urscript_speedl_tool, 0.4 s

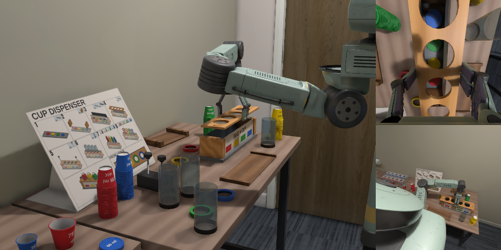R 167 373 1499, 1 100 -1, 89 -2 -47, 89. Base. Camera 507, 0 26 96, 100 1 0

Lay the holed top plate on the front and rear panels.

speedl(in_tool([0.032, -0.025, 0.067, 0.00, 0.00, 0.00]), a=5)
rq_move(88)
set_base([0.000, 0.000, 0.000])
